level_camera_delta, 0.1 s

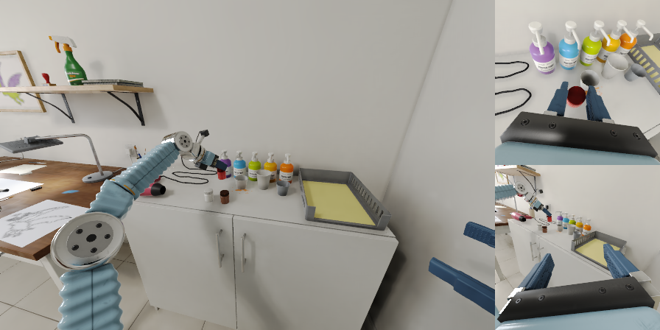R 340 223 196, -39 7 92, 86 -34 39, 94. L -118 265 668, 50 60 62, 78 -1 -62, 36. Camera 397, 0 36 93, 100 0 0

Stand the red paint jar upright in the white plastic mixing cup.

R500500500500500500500 L544500519502507498497
